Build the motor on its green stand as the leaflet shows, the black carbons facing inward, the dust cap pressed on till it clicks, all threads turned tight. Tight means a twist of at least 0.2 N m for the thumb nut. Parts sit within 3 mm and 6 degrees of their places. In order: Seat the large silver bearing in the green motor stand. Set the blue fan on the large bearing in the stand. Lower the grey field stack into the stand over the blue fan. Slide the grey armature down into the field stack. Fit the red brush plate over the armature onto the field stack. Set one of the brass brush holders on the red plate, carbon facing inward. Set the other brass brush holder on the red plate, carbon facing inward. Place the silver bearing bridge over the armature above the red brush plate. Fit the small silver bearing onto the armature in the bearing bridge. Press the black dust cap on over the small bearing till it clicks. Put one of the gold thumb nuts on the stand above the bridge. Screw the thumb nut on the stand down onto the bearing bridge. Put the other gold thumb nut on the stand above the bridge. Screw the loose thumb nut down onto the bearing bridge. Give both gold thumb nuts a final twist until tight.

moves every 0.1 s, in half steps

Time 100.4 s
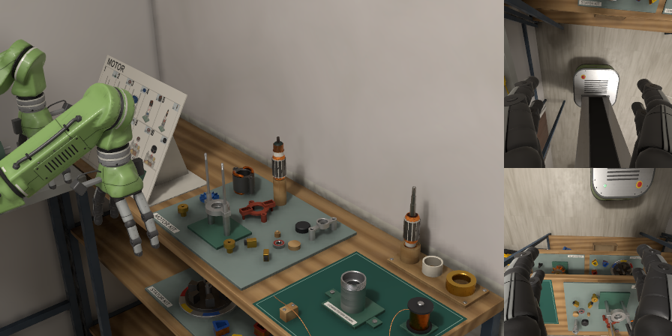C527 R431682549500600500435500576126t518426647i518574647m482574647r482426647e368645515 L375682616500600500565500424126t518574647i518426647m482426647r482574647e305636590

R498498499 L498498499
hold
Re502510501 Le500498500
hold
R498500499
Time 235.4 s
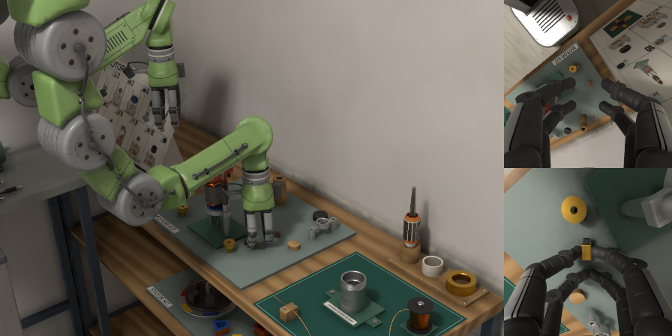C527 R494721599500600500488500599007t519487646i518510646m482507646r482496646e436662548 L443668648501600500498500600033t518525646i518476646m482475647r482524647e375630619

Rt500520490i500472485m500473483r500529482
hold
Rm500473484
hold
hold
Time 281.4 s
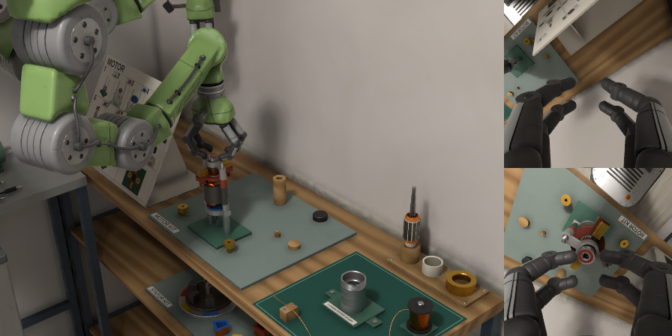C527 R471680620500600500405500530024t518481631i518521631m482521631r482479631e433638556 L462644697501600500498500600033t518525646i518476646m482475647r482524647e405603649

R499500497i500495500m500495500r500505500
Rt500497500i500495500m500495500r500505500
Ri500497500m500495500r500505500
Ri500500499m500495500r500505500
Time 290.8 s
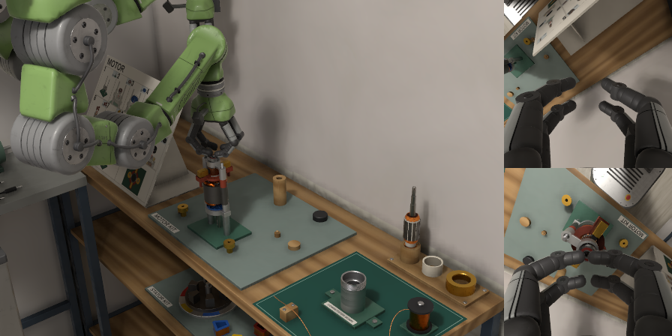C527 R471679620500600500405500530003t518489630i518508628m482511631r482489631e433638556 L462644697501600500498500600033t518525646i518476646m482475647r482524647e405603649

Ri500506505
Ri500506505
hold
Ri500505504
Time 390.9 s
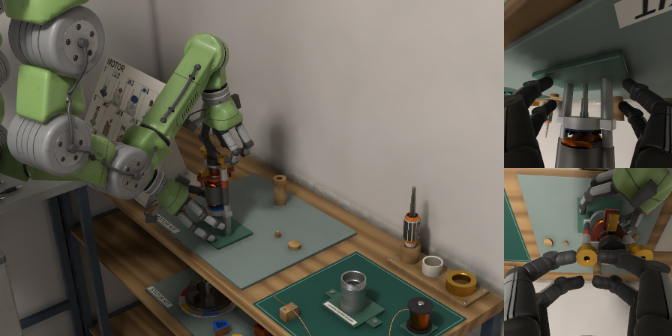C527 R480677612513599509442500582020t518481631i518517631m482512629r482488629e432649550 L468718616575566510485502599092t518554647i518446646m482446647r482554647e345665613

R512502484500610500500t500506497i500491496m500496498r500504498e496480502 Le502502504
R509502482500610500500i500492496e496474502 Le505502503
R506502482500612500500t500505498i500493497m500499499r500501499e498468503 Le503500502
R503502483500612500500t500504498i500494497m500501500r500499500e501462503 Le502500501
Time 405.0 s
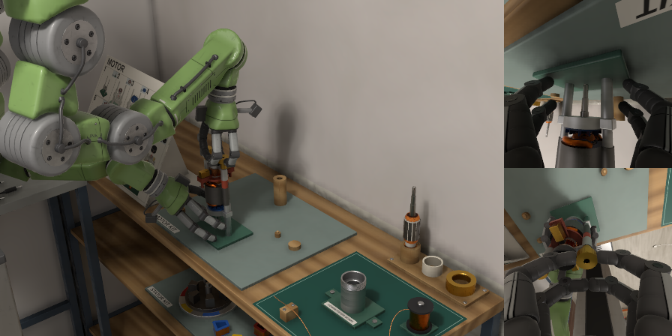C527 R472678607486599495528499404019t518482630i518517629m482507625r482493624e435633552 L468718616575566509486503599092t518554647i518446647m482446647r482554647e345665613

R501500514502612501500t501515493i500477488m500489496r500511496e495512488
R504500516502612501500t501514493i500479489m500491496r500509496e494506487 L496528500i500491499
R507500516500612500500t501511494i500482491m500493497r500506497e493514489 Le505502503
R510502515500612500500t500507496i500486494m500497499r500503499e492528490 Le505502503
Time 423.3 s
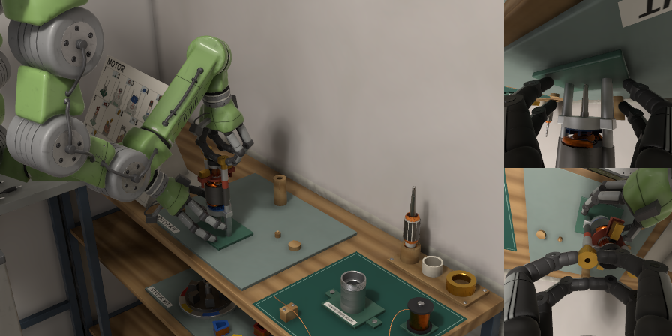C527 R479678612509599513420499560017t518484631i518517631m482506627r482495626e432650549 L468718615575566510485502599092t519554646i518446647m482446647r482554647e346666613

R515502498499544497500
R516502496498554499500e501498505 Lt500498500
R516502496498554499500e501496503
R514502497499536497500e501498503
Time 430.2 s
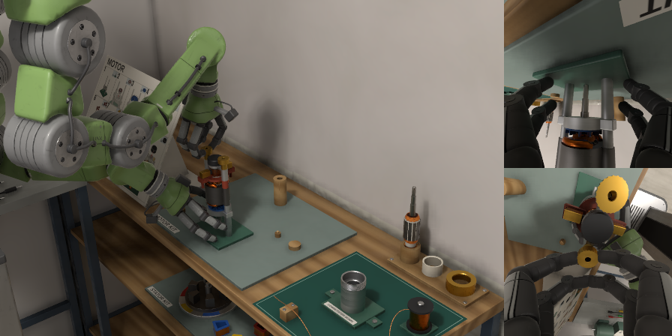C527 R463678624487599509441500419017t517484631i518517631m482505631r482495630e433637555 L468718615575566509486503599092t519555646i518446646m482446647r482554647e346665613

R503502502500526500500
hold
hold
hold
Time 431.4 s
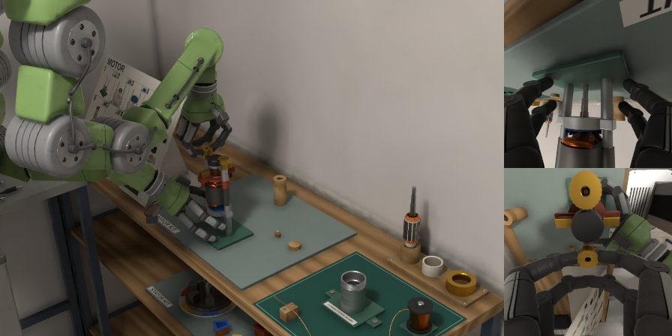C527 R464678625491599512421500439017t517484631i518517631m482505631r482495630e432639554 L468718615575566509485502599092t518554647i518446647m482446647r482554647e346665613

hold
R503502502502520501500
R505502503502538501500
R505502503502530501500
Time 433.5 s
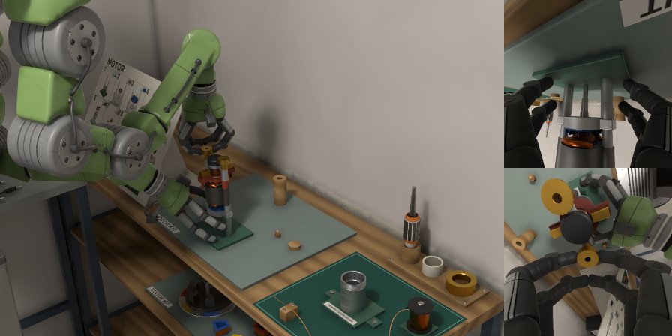C527 R465678626495599515404500471020t517482632i518518632m482506632r482494632e432642554 L468718615575566509485502599092t518554646i518446646m482446647r482554647e346665613

Rt500498500i500502500m500501499r500499499 Lt500499501
Rt500496499i500507499m500508499r500492499
Rt500491499i500511499m500516499r500484499
Rt501494499i500509499r500485500 Li500501501
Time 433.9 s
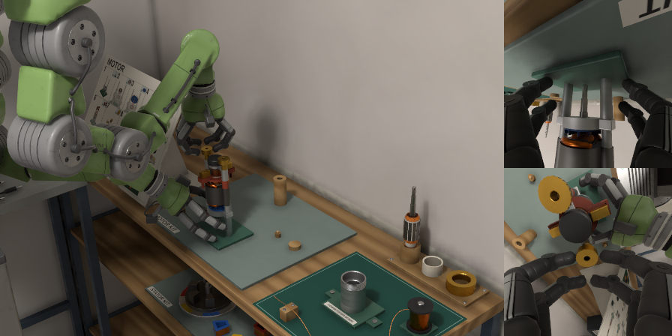C527 R465678626496599515404500471031t517477631i518524631m482513631r482487631e432643554 L468718615575566510485502599092t518553647i518445646m482446647r482554647e346665614

Rt501498500i500504500
Rt501502500i500499500
Ri500496500
Ri500495500 Lt501500500
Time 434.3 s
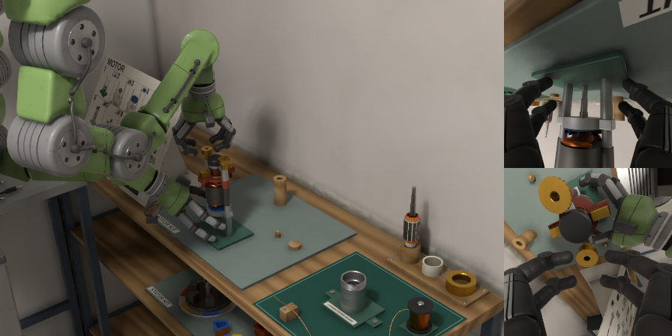C527 R465678626496599515404500471035t518476631i518527631m482523631r482477631e432643554 L468718615575566510485502599092t518553647i518445646m482446647r482554647e346665614

Rt500501500 Li500502502
R503496499500498500500i500498500
R503484499500494500500
R504476493500484500500 Lt500500499
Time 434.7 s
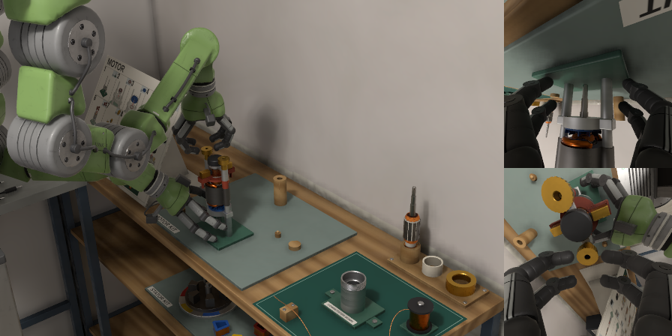C527 R465676626496599515405501470031t518476631i518523630m482523631r482477631e432642554 L468718615575566510485502599092t519554647i518445647m482446647r482554647e346665613

R511478478500464500500
R521486461499446502500
R531494448499434502500 Li500502501
R534502443500434500500
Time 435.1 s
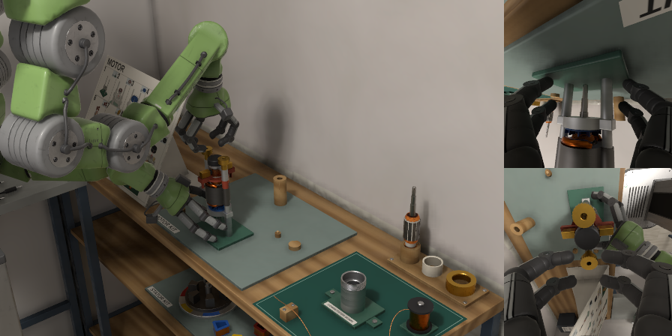C527 R468673619490599513421500439031t518476631i518523630m482523631r482477631e433636552 L468718615575566509486503599092t518554646i518446647m482446647r482554647e346665613

R531508448500442500500
R522514462500456500500 Lt500500501
R511524481500476500500
R504528493498492499500
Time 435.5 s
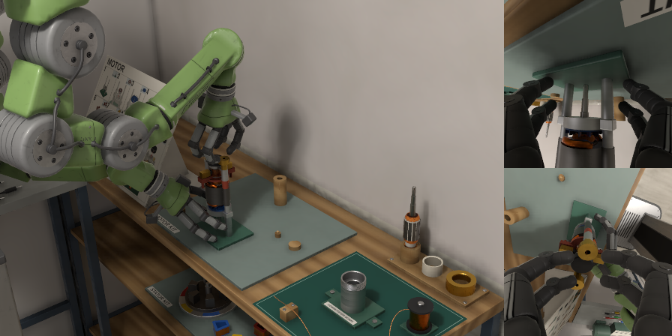C527 R472676611487599510444500417031t518476631i518523630m482523631r482477631e433634549 L468718615575566509485503599092t518554647i518446646m482446647r482554647e346665613

R503518499 Lt501500500i500502502
hold
hold
hold
hold
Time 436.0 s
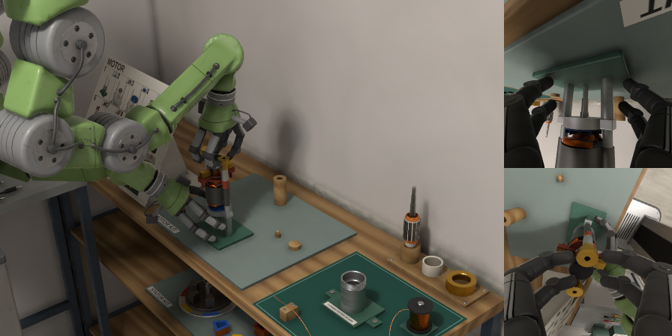C527 R472678611487599509444500417031t518476631i518523630m482523631r482477631e433635548 L468718615575566509486502599092t519554647i518446647m482446647r482554647e346665613

Rt500504500i500496500m500496500r500504500
Rt500505500i500495500m500495500r500505500
R503500499i500495500m500495500r500505500
R503500499502504501500t500503500i500495500m500495500r500505500
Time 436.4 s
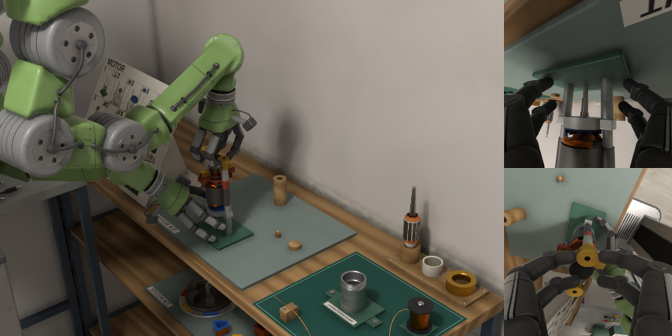C527 R472678611487599509444500417023t518480631i518519631m482519631r482481631e433635548 L468718615575566509486502599092t519554647i518446647m482446647r482554647e346665613

R503500502502522501500t500498500i500499500m500495500r500505500
R505500503500538500500m500495500r500505500
R505500503499530502500i500501500m500495500r500505500
R503502502m500495500r500505500
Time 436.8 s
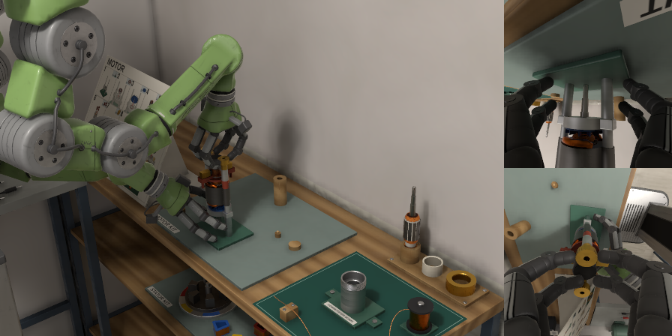C527 R473677611489599511429500429024t518478631i518519631m482513631r482487631e432637548 L468718615575566509486502599092t519554647i518446647m482446647r482554647e346665613

R503502502500502500500m500495500r500505500 Lt500499501
Rm500495500r500505500
Rm500495500r500505500 Lt500499500
Rm500495500r500505500
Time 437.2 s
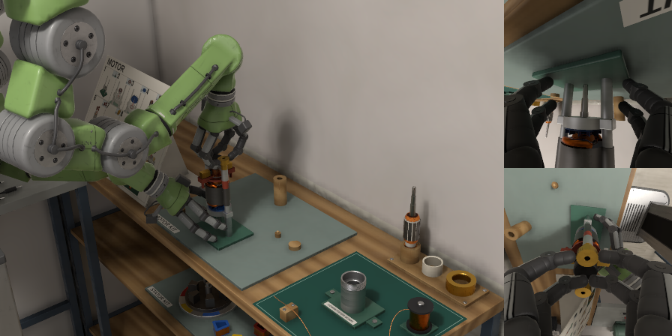C527 R473678611489599511429500430025t518478631i518520631m482507631r482493631e432637548 L468718615575566509485502599092t518554647i518446647m482446647r482554647e346665613

Rt500510496i500489495m500491494r500510494
R503500499500504500500t500521489i500473483m500477481r500523481
R504500500500518500500t500507500i500500501m500498499r500502499
R505500503500530500500t500510495i500486492m500486491r500514491
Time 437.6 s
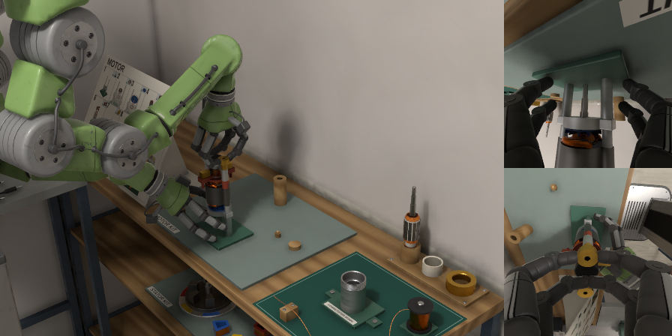C527 R473678612490599512424500436018t518483631i518518631m482506630r482494630e432638548 L468718615575566509485503599092t518554647i518446647m482446647r482554647e346665613

R503500502500522500500t500520487i500472480m500474479r500527478
R503502499t500527478i500463465m500466463r500535462
Ri500463467m500466464r500534463
Rt501527478i500462466m500465463r500535463
R501500498499504502500t500527478 Li500503501
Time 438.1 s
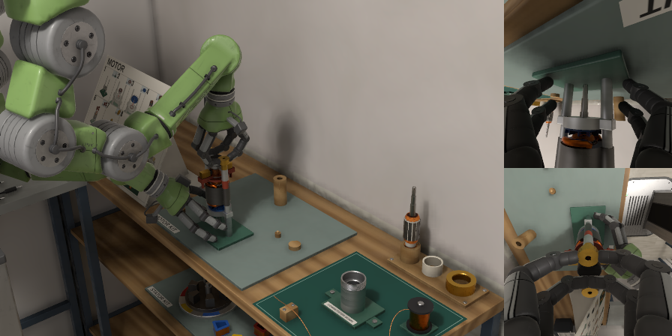C527 R474678612491599513420501441017t518484630i518518630m482505629r482495630e432639548 L468718615575566509486503599092t518554647i518446647m482446647r482554647e346665613

R503502499499520502500
R504502500500530500500
R504502500500522500500
R503502499500510500500
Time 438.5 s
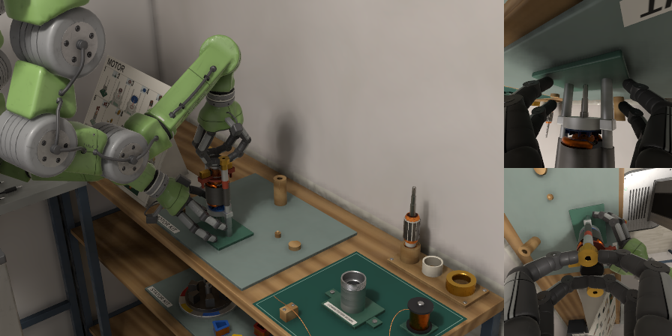C527 R474678612492599514412500452017t518484631i518517630m482505630r482495630e432640548 L468718615575566509485502599092t518554646i518446646m482446647r482554647e346665613

hold
hold
Rt500521485i500469478m500472476r500528475
Rt500507496i500489495m500490494r500510494 Lt500500501
Rt500499500i500500501m500499500r500501500
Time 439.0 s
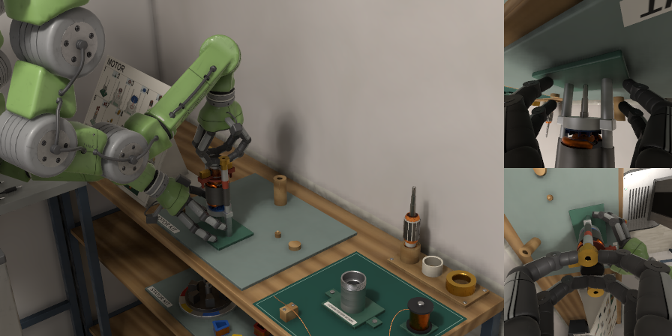C527 R474678612493599514412500453017t518484631i518517631m482505630r482495630e432640548 L468718615575566509485502599092t518554647i518446646m482446647r482554647e346665613

Rt500499500i500501500m500501500r500499500
Rt500498500i500502500m500501500r500499500
Rt500498499i500502500m500502499r500499499 Lt501500500
Rt500496499i500506499m500507499r500493499
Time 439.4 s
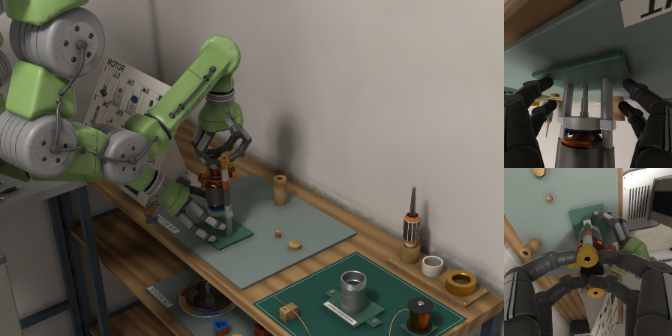C527 R474678612493599514411500453023t518480631i518519631m482508630r482493631e432640548 L468718615575566510485502599092t518554647i518446646m482446647r482554647e346665614

Rt500491500i500511500m500516500r500484500 Lt501500499
Rt500493500i500508500 Li500504502
Rt500498500i500503500r500489500
Rt500502500i500498500
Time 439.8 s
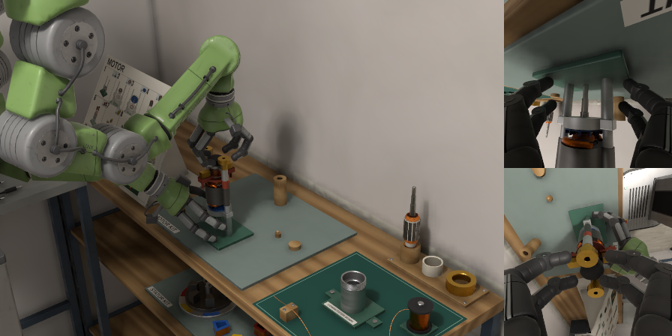C527 R474678612493599514411500454037t518474631i518527631m482522631r482478631e432640548 L468718615575566509486502599092t519554646i518446646m482446647r482554647e346665613

Ri500496500
hold
Rt500501500
R503496499 L492524505
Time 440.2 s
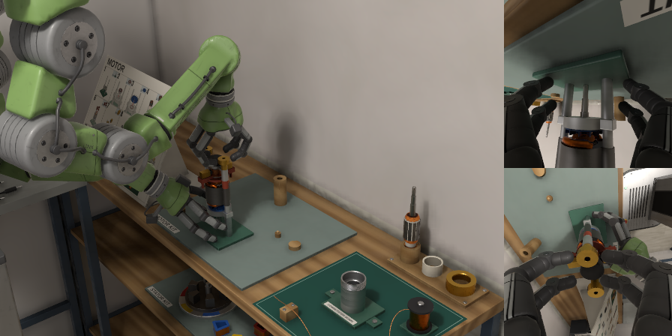C527 R474678612493599514411500454032t518476631i518524631m482523631r482477630e432640548 L468718615575566509486502599092t519554646i518446646m482446647r482554647e346665613

R503478499 L493512503
R510462492 L491498504t500499501
R530458469497500498500 L470478499
R552464445491500495500 L449458495
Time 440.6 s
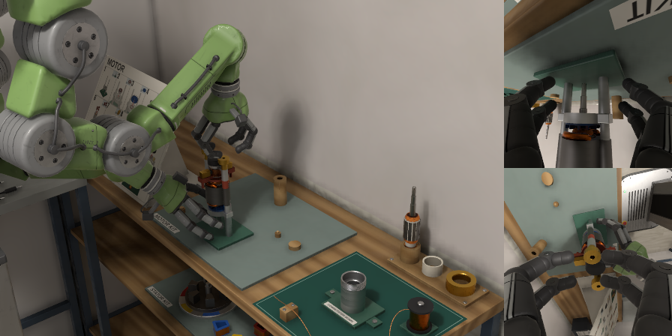C527 R479671608494599512411500454031t518476631i518524631m482523631r482477630e433636548 L465715615573568511485500599089t519553647i518448648m482446647r482554647e344665614

R565476427488500493500 L432440497i500500499
R570486418488500493500 L423434505t500501500i500498499
R570492418487500495500e522490494 L424434518i500497499
R568494424487500495500 L427434529
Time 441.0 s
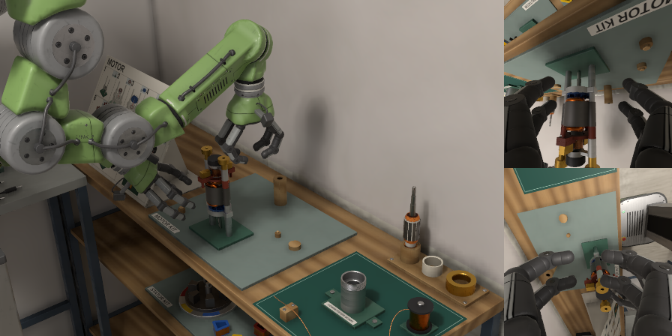C527 R493668592497600504411500454031t518476631i518524631m482523631r482477630e436631546 L449702617573567512485499599091t519554647i518447647m482446647r482554647e329660615

R555496442490500494500 L432436536
R539498458493500496500 L435442536
R519498476 L447452527
R505498491 L462464517
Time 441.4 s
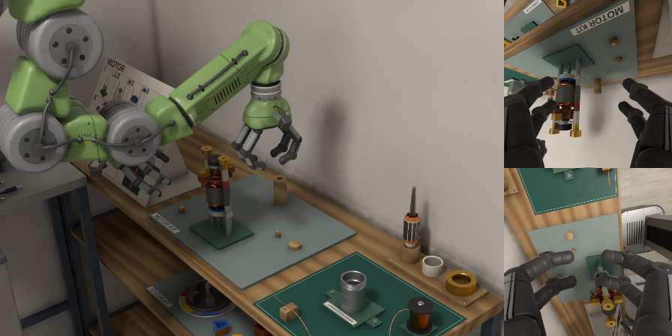C527 R501667584499600501411500454031t518476631i518524631m482523631r482477630e439629545 L437691624573567512485499599091t519554647i518446647m482446647r482554647e316653608

L480482509
hold
hold
L500500500
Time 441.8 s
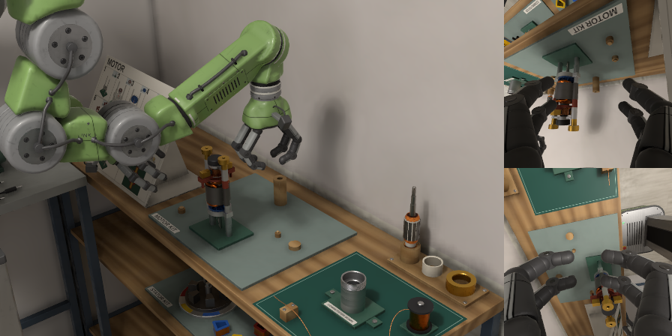C527 R501667584500600500411500454031t518476631i518524631m482523631r482477630e439629545 L436689625573567512485499599091t519554647i518446647m482446647r482554647e314652605

hold
R497500498
R494498499
R494498499
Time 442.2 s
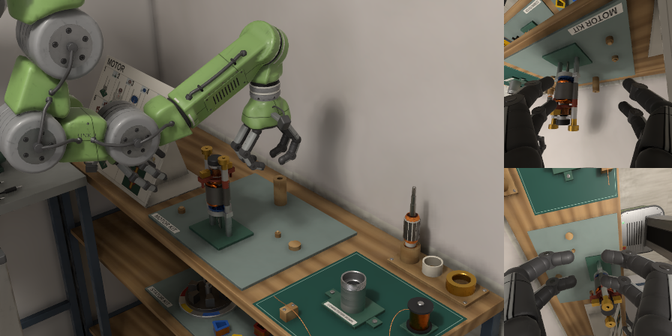C527 R500667584500600500411500454031t518476631i518524631m482523631r482477630e439629545 L436689625573567512485499599091t519554647i518446647m482446647r482554647e314652605

hold
hold
hold
hold
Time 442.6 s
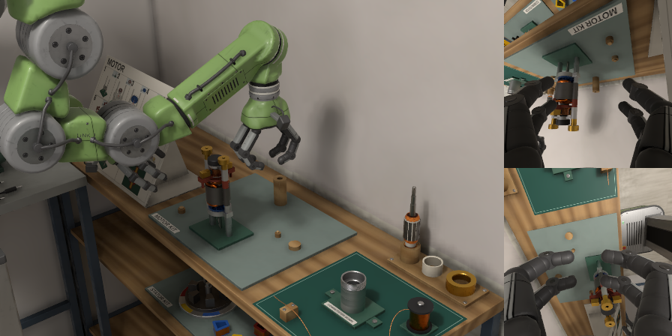C527 R500667584500600500411500454031t518476631i518524631m482523631r482477630e439629545 L436689625573567512485499599091t519554647i518446647m482446647r482554647e314652605

L498500499
hold
hold
hold
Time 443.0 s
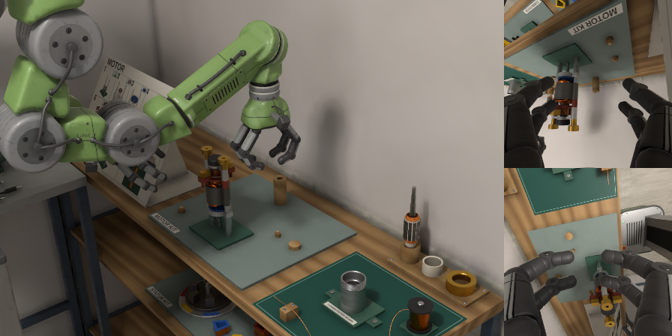C527 R500667584500600500411500454031t518476631i518524631m482523631r482477630e439629545 L436689625573567512485499599091t519554647i518446647m482446647r482554647e314652605

done
